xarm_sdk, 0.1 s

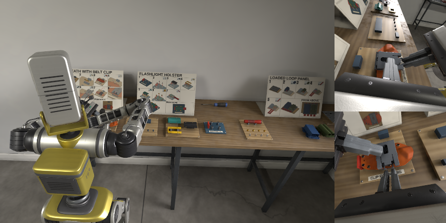R 413 6 24, 67 0 -74, 1 -100 0, 7. L 474 25 51, -14 -83 -55, -99 17 -1, 0. Base. Camera -571 -392 916, 80 0 -60, 3 -100 4
right.set_servo_cartesian([412.9, 6.1, 23.9, 180.0, -41.9, 0.3])
right.set_gripper_position(58)
left.set_servo_cartesian([473.7, 24.9, 50.7, -179.2, -56.9, -100.3])
left.set_gripper_position(0)
base.move(0.0, 0.0, 0.0)

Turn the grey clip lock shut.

right.set_servo_cartesian([416.0, 6.0, 28.9, 180.0, -41.9, 0.3])
right.set_gripper_position(67)
left.set_servo_cartesian([473.4, 25.5, 46.8, -179.6, -56.5, -99.9])
